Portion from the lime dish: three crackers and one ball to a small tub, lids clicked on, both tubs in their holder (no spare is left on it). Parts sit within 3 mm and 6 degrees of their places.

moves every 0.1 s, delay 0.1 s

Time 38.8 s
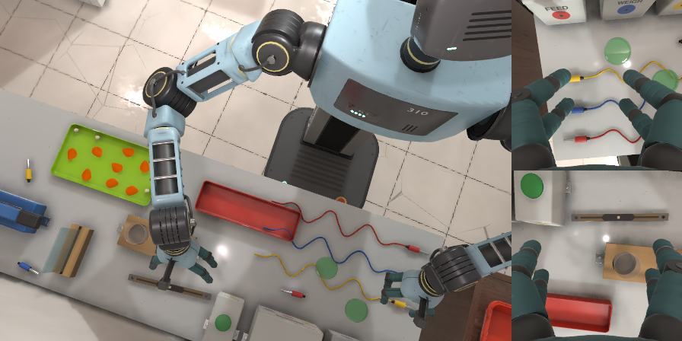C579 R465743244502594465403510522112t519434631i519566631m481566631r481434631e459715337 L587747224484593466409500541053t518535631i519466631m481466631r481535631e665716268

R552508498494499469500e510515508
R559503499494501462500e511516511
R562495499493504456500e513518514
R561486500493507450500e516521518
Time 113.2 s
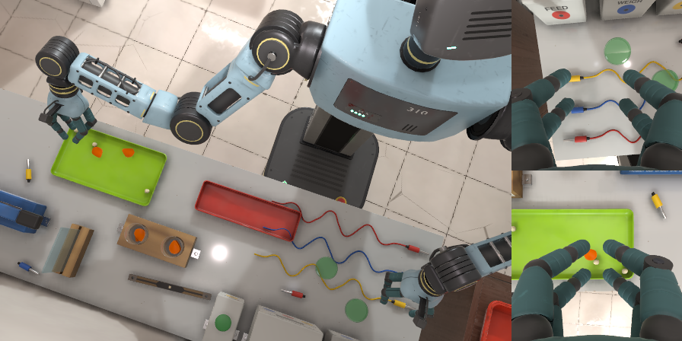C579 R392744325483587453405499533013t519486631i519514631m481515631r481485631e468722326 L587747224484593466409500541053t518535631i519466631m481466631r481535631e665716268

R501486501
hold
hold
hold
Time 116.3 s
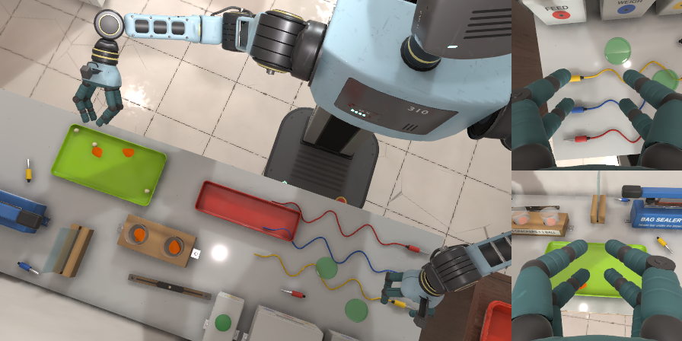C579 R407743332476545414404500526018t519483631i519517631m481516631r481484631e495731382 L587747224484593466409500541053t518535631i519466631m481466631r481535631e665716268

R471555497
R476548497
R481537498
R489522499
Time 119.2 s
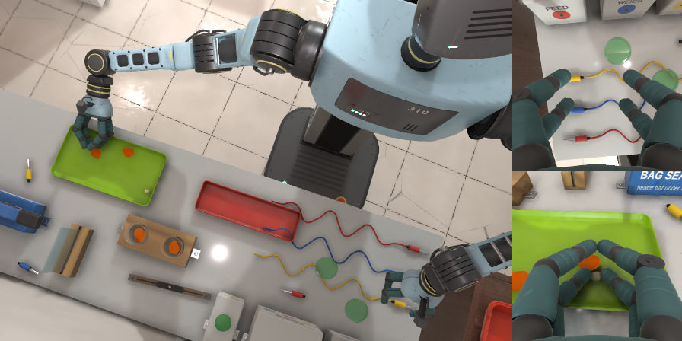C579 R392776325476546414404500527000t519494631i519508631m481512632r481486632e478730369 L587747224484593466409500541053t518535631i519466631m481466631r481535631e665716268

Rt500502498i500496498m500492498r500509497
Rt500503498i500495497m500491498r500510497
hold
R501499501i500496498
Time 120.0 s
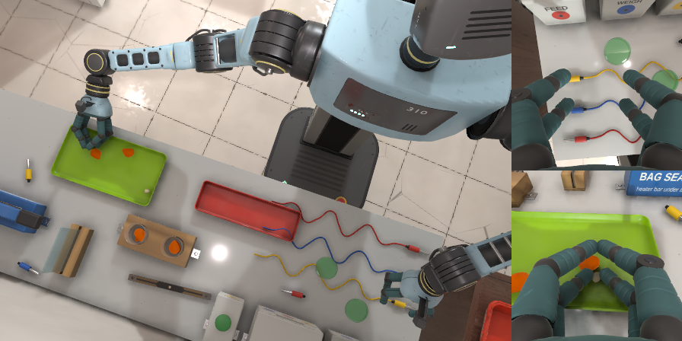C579 R392774325476546414404500527000t519494631i519507631m481510632r481488631e480730370 L587747224484593466409500541053t518535631i519466631m481466631r481535631e665716268

R501480501
R501485501
Rr500503499
Rt500502499
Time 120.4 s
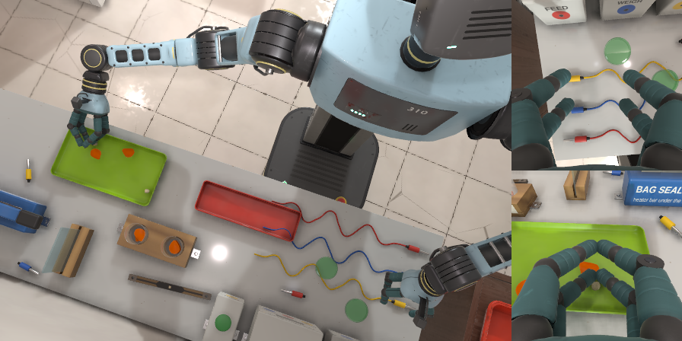C579 R392768325476546415404500527000t519494631i519507631m481506630r481493630e481730371 L587747224484593466409500541053t518535631i519466631m481466631r481535631e665716268

hold
Ri500497498
R501499501
R503499506t500499499i500500499m500500499r500500499
R504499511t500493500i500506500m500506500r500494500
R505499514t500489501i500510501m500510501r500491501
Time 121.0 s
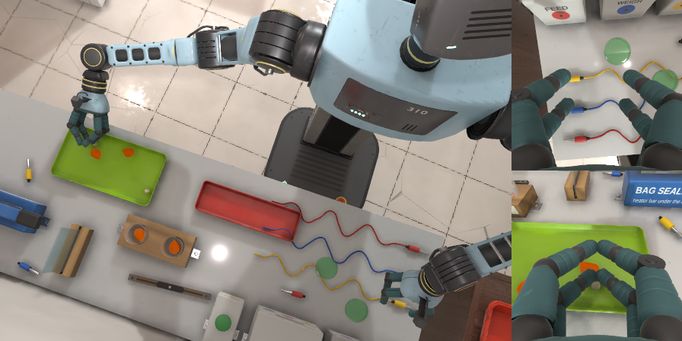C579 R392768326476546414404500527000t519493630i519508630m481507630r481492630e481730371 L587747224484593466409500541053t518535631i519466631m481466631r481535631e665716268

R504499513499500500500t500490501m500510501r500491501
R503499509i500506501r500494501
R502499504t500498500
hold
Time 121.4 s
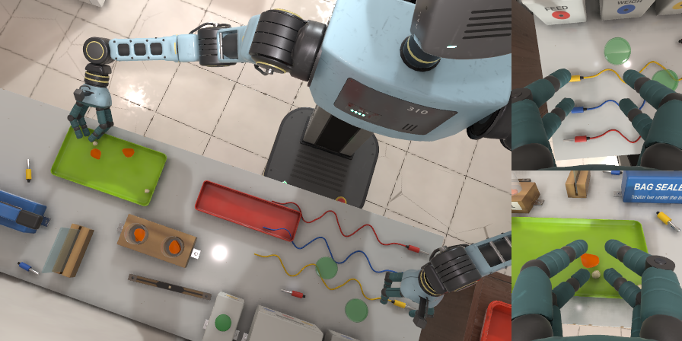C579 R393768330476545414404500527018t519483631i519517631m481516631r481484631e482730373 L587747224484593466409500541053t518535631i519466631m481466631r481535631e665716268

hold
R504496498502504498500t500501500i500499500m500499500
R508493494503509496500t500504499i500494498m500494498r500505499
R513489488505516494500t500503500i500498500m500498500r500502500
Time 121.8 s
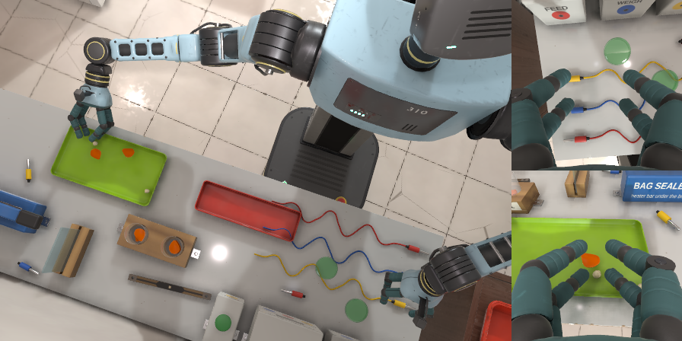C579 R394768329474547415404501529018t519483631i519516631m481517631r481483631e483730373 L587747224484593466409500541053t518535631i519466631m481466631r481535631e665716268

R518487483506521492500t500503499i500495499m500495499r500505499
R523487479507524491500t500499500i500501500m500501500r500499500
R526488475507525491500t500499500i500501500m500501500r500500501
R529489471506525491500i500502501r500499501
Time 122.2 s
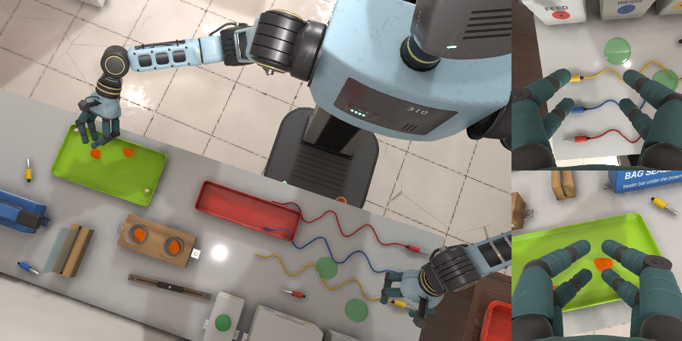C579 R400764324460557429415506553012t519486631i519513630m481513630r481486630e495735376 L587747224484593466409500541053t518535631i519466631m481466631r481535631e665716268

R531491467506525490500
R533494465507525490500
R534496463507525490500
R533499464507526490500
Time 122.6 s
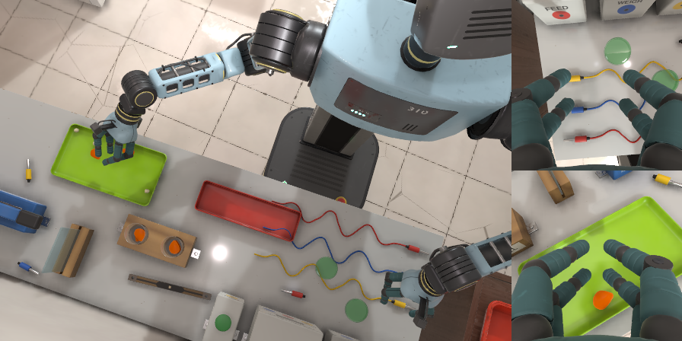C579 R411762312448568448436510577014t519485631i519515631m481515631r481486631e507739372 L587747224484593466409500541053t518535631i519466631m481466631r481535631e665716268

R532501466507526490500
R529503470508526490500
R526505473508526490500
R523507476508525490500
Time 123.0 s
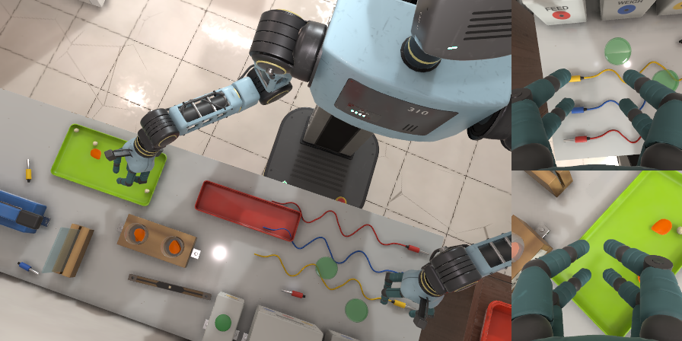C579 R422763301444578472465508593014t519485631i519515631m481515631r481486631e513744356 L587747224484593466409500541053t518535631i519466631m481466631r481535631e665716268

R519509479508524491500
R514508484507520492500e498498466
R510507489505515494500e496498475
R506504494503509496500e497499486
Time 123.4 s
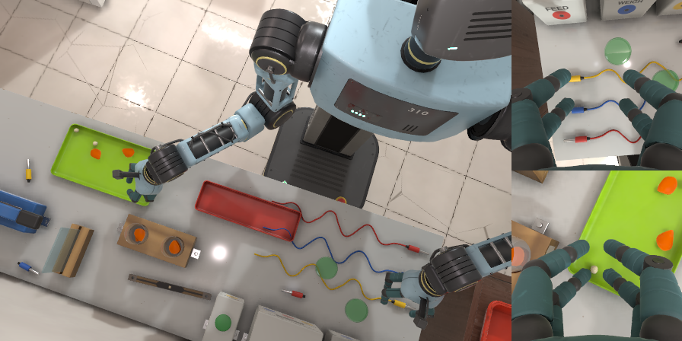C579 R428766294448585494492502600014t519485631i519515631m481515631r481486631e515744341 L587747224484593466409500541053t518535631i519466631m481466631r481535631e665716268

hold
hold
R500500501
hold
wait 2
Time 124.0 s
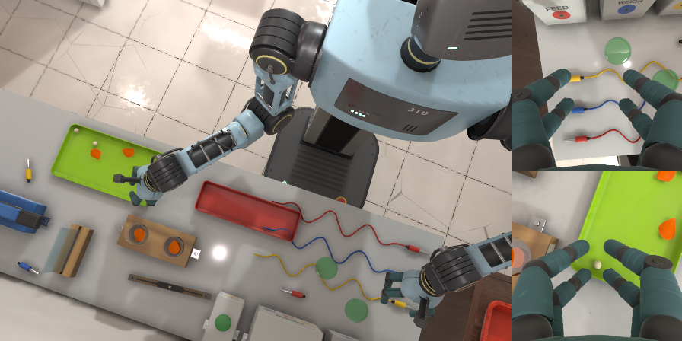C579 R429767293450587499498500600014t519485631i519515631m481515631r481486631e514744337 L587747224484593466409500541053t518535631i519466631m481466631r481535631e665716268

R500501502
R499501502
hold
hold
hold
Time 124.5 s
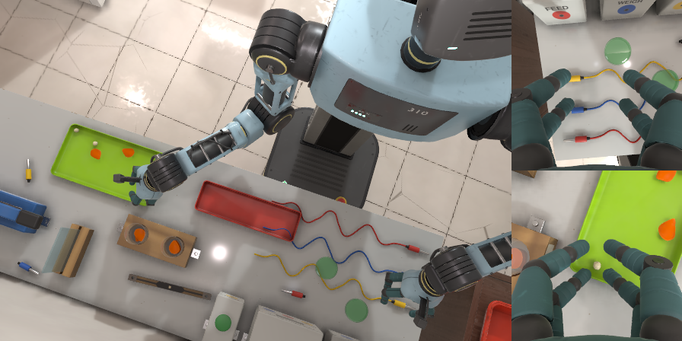C579 R429768293450587499498500600014t519485631i519515631m481515631r481486631e514744337 L587747224484593466409500541053t518535631i519466631m481466631r481535631e665716268

R498509501
R496518501500501501500
R496522501
R497519501t500504501i500495500m500496501r500505500
R499512501
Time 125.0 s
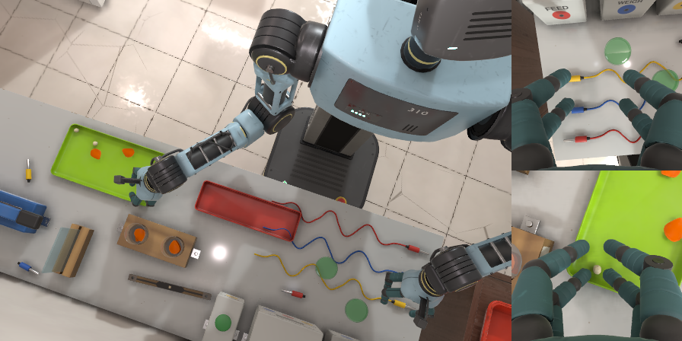C579 R428773293450586499499500600014t519485631i519515631m481515631r481486631e515744338 L587747224484593466409500541053t518535631i519466631m481466631r481535631e665716268

R500506501t500505500m500496500
Rt500503499i500495499m500496499r500505499
Ri500499500m500498500r500501500
Rt500501500m500498500
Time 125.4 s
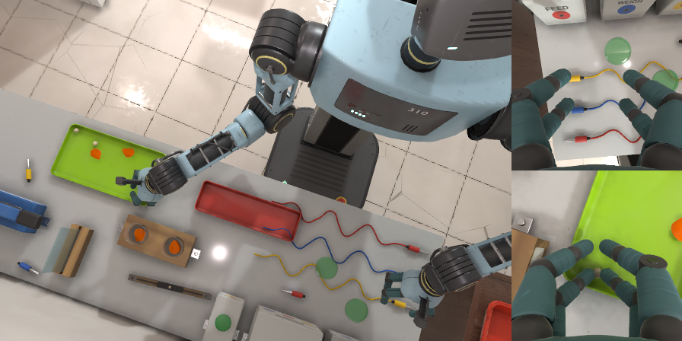C579 R427776293450586499499500600005t519490631i519510631m481511631r481490631e515744338 L587747224484593466409500541053t518535631i519466631m481466631r481535631e665716268

hold
R498501501
R496501501
R494501501
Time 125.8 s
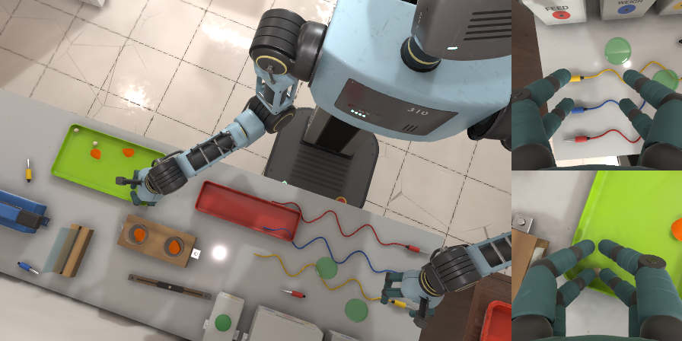C579 R427776293450586499499500600003t519491631i519509631m481510631r481490631e514744338 L587747224484593466409500541053t518535631i519466631m481466631r481535631e665716268

R493501501m500498499
R492500501
R491500501r500501499
R491500500
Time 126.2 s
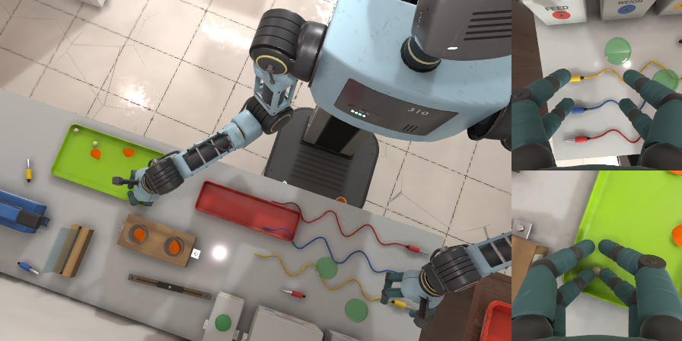C579 R425776293450586499499500600003t519491631i519509631m481510631r481490632e512744337 L587747224484593466409500541053t518535631i519466631m481466631r481535631e665716268

R492499500t500495500i500505500m500503500r500496499
R496493500m500504500r500495499
R500486501m500505500
R504478501r500498500e497500500
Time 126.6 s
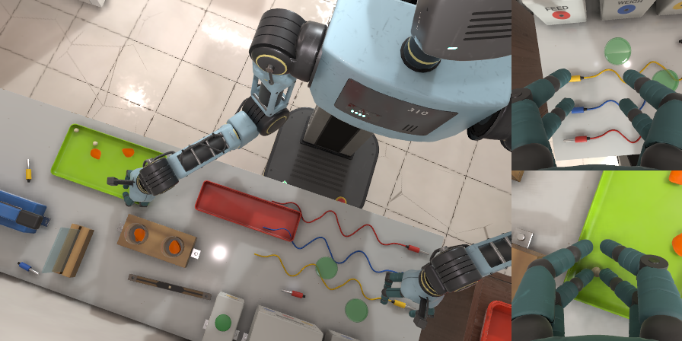C579 R422776293450586499499500600009t519487631i519512631m481511631r481487631e511744337 L587747224484593466409500541053t518535631i519466631m481466631r481535631e665716268

R506475501m500502500
R505482501r500500501
R503491501
hold
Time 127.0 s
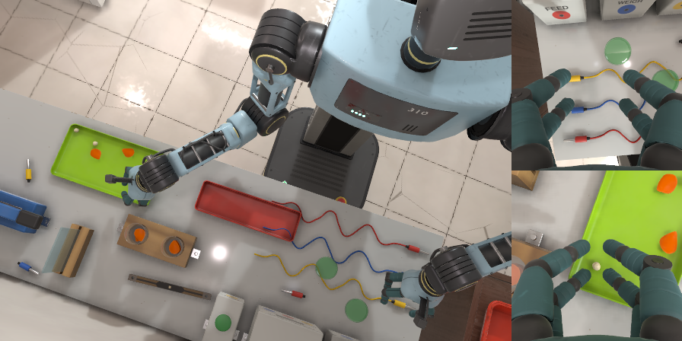C579 R424768293449586499498500600013t519486631i519514631m481515631r481485631e510744336 L587747224484593466409500541053t518535631i519466631m481466631r481535631e665716268

hold
hold
R501500502498494503500t500497500i500503500m500502500r500498500
R502500503496487505500
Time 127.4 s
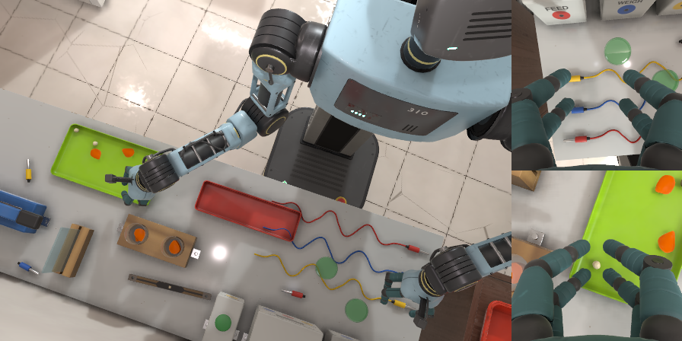C579 R424768293449586499498500600013t519486631i519514631m481515631r481485631e510744336 L587747224484593466409500541053t518535631i519466631m481466631r481535631e665716268

R502500505495482508500m500502500
R502500505494481509500
R502500505494480509500
R502500504494480509500
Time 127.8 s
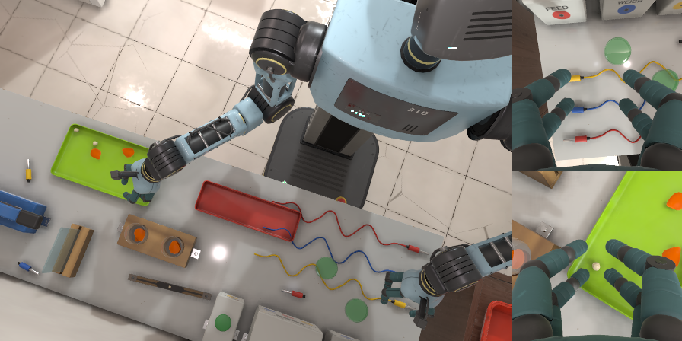C579 R425768294443580480474506596019t519483631i519517631m481517631r481483631e515745348 L587747224484593466409500541053t518535631i519466631m481466631r481535631e665716268

R502501505494479510500e506496540
R502501505493479510500e504494542
R502501505493479509500e501491543
R502500505493480509500e497489542
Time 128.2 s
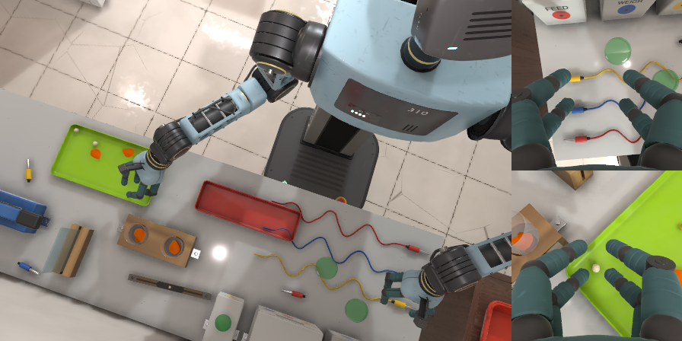C579 R425768294442572462453508588019t519483631i519517631m481517631r481483631e517744358 L587747224484593466409500541053t518535631i519466631m481466631r481535631e665716268

R501500505493480509500e493487542
R501501505493479509500
R501501505493479510500
R501501504494479510500
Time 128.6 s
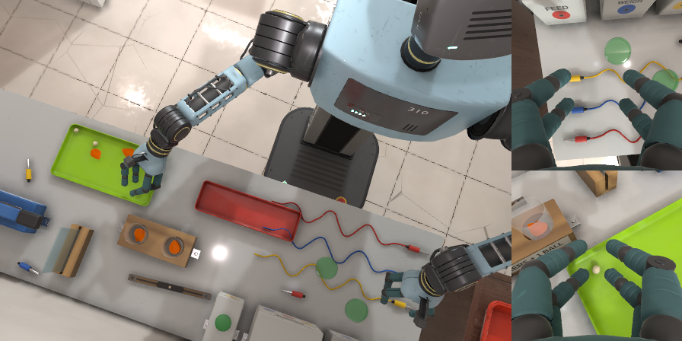C579 R426768295446562443431508572019t519483631i519517631m481517631r481483631e515739373 L587747224484593466409500541053t518535631i519466631m481466631r481535631e665716268

R502501504494479509500
R502501504494480509500
R501501504493481508500
R500500504494483508500
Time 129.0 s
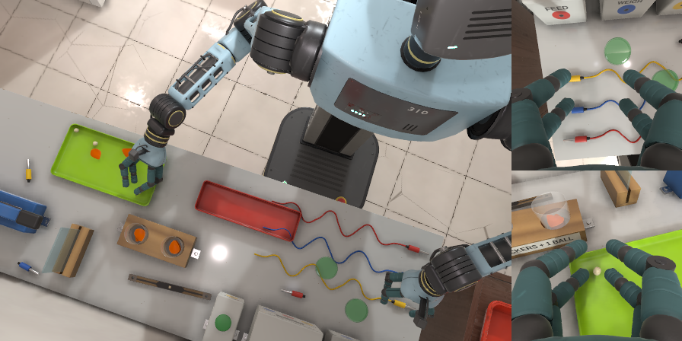C579 R426768296456551426415503552019t519483631i519517631m481517631r481483631e506730388 L587747224484593466409500541053t518535631i519466631m481466631r481535631e665716268

R500500504496489505500e467469519
hold
hold
hold
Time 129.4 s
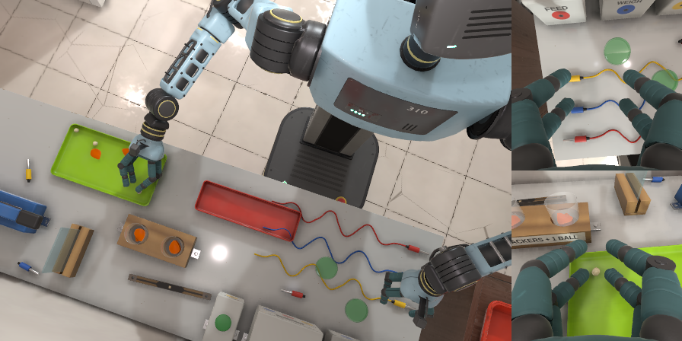C579 R426768296463546419409500541019t519483631i519517631m481517631r481483631e495719396 L587747224484593466409500541053t518535631i519466631m481466631r481535631e665716268

hold
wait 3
R501499500
hold
hold
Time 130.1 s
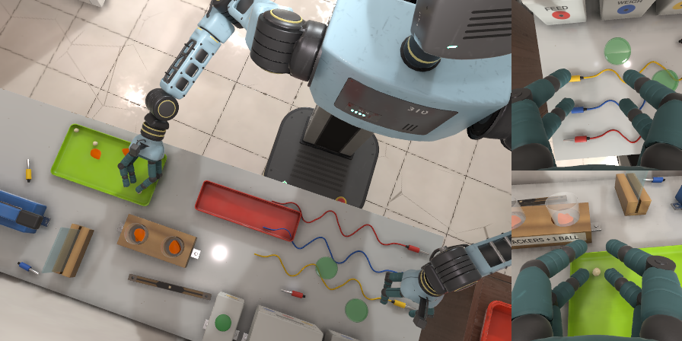C579 R427768296464546419409500541019t519483631i519517631m481517631r481483631e494719396 L587747224484593466409500541053t518535631i519466631m481466631r481535631e665716268

R501499501
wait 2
R498506494
R495513488
R494516487500499501500
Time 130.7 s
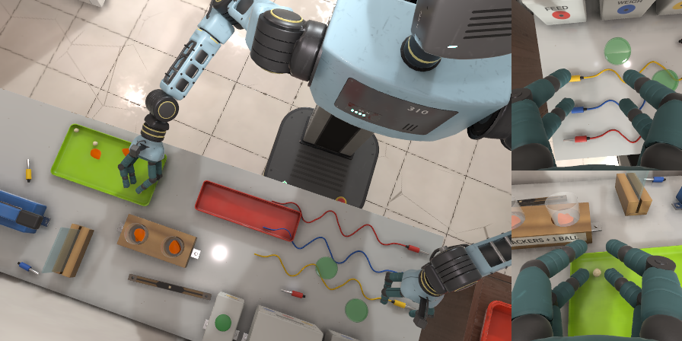C579 R426770294464546419409500541019t519483631i519517631m481517631r481483631e493721394 L587747224484593466409500541053t518535631i519466631m481466631r481535631e665716268

R496515491
R498514496
R500511499
R501507500
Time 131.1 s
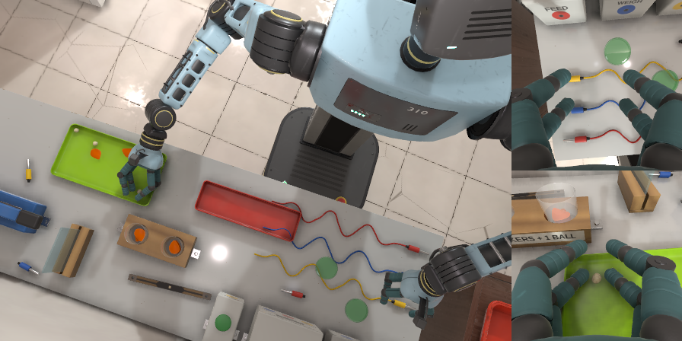C579 R425775292464545419408499540019t519483631i519517631m481517631r481483631e492723391 L587747224484593466409500541053t518535631i519466631m481466631r481535631e665716268

hold
R501502501r500499500
hold
Rr500498500
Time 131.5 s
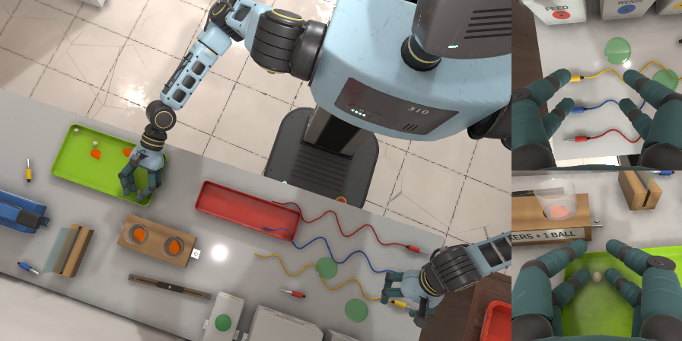C579 R425776292464545419409500540019t519483631i519517631m481517631r481485631e492724390 L587747224484593466409500541053t518535631i519466631m481466631r481535631e665716268

hold
Rt500505500i500494500m500495500r500503501
R501501501499501500500
R501500501t500506500r500504501
Rt500506500i500494500m500495500r500505500
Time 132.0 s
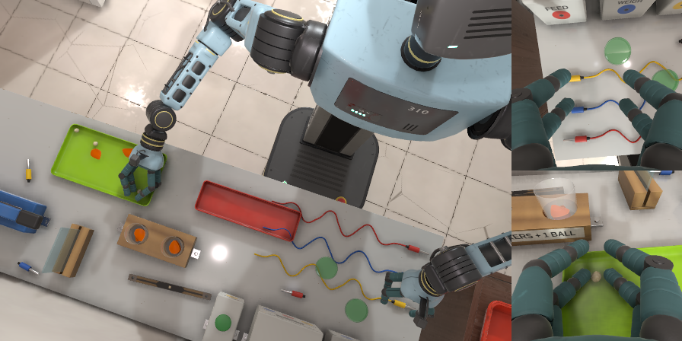C579 R425776292464545418409500541011t519487631i519513631m481514631r481486631e493724390 L587747224484593466409500541053t518535631i519466631m481466631r481535631e665716268

Rt500506500i500494500m500495500r500506500
R499500500501500500500t500506500i500494500m500499500r500502499
Rt500503500m500498500r500503499
Rt500502498i500496497m500493497r500508496
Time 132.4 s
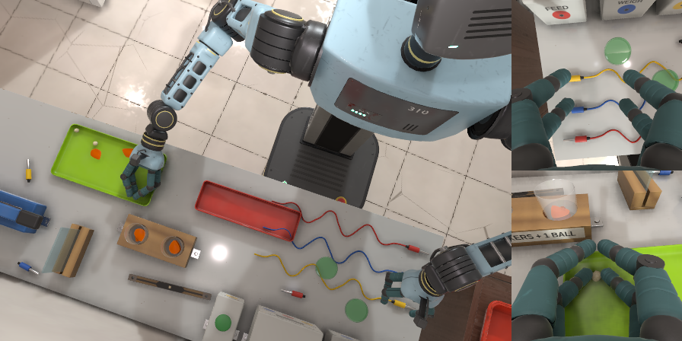C579 R425776292464545419409500541000t519493632i519507632m481512632r481487632e492724390 L587747224484593466409500541053t518535631i519466631m481466631r481535631e665716268

Rt500502498i500496497r500508497
hold
R501500501
Rm500494498
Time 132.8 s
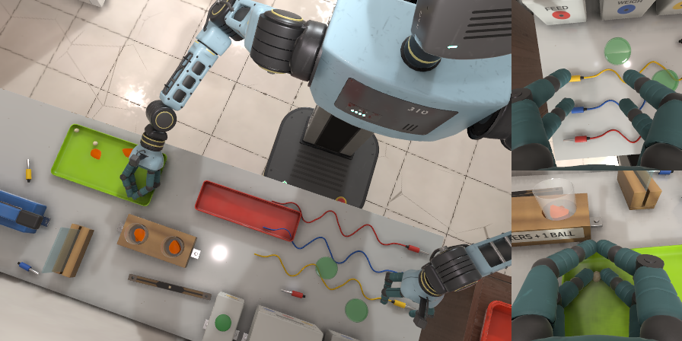C579 R425776292463546419409500541000t519493630i519507630m481511631r481489631e492724390 L587747224484593466409500541053t518535631i519466631m481466631r481535631e665716268

Ri500497499
R501498501
R501495501
R500490501
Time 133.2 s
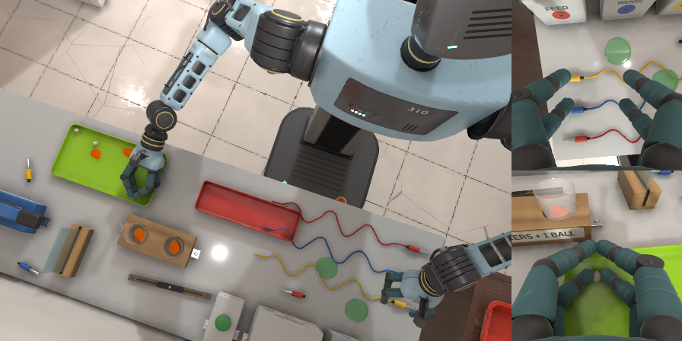C579 R425775292463546419409500541000t519493630i519507630m481511631r481489631e492724390 L587747224484593466409500541053t518535631i519466631m481466631r481535631e665716268

R500486501e495492506
R500482501e495491507
R501480500e497492507
R501485500
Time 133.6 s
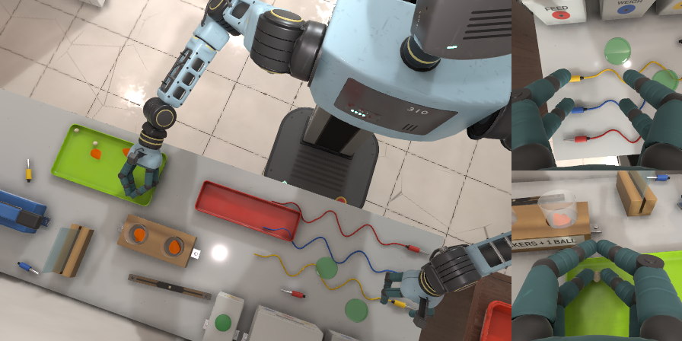C579 R425771292463546419409500541000t519493630i519507630m481511631r481489631e491721392 L587747224484593466409500541053t518535631i519466631m481466631r481535631e665716268

hold
hold
hold
R504487495502499499500
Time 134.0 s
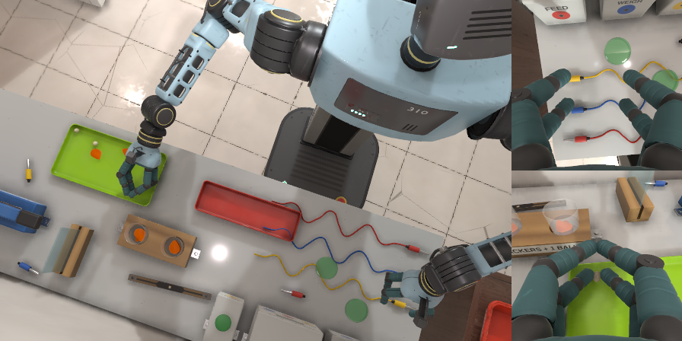C579 R425768292463546419409500541000t519493630i519507630m481511631r481489631e491720393 L587747224484593466409500541053t518535631i519466631m481466631r481535631e665716268

R508474489505497498500
R513462479509496497500
R518459470512495496500
R523464460514495495500
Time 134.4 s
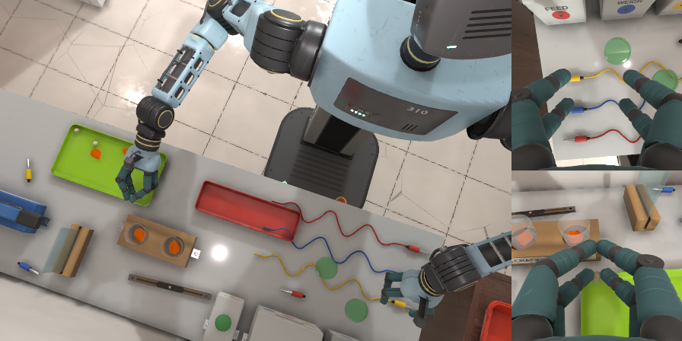C579 R428759287468552421407500537000t519493630i519507630m481511631r481489631e490721392 L587747224484593466409500541053t518535631i519466631m481466631r481535631e665716268

R527473453514495495500
R530485448513495495500
R532494447512496496500
R531501449512495496500
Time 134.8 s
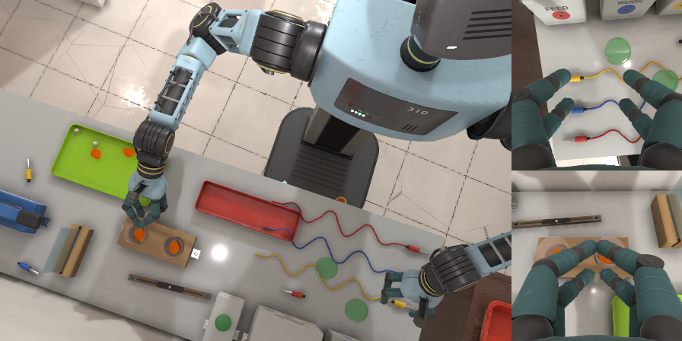C579 R437751270476567430405499532000t519493630i519507630m481511631r481489631e480724381 L587747224484593466409500541053t518535631i519466631m481466631r481535631e665716268

R529506453512495495500
R522513464511495496500
R515518476507496497500
R509521488504498498500e498502485
